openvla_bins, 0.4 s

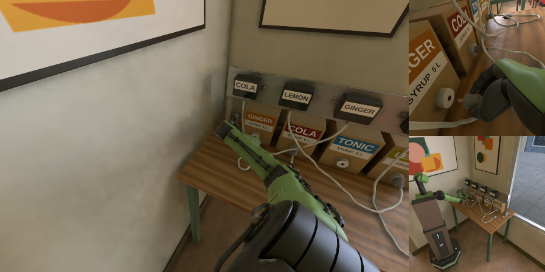R 234 35 844, 25 14 96, 87 39 -29, 21, tips 12 29 124, 25 64 126, 7 66 126, -10 43 55. Base. Head -46 40. Camera 631, 0 -76 -64

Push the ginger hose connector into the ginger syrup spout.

132 125 135 130 133 142 14 129 132 125 127 126 126 128 126 126 128 128 128 128 128 128 128 128
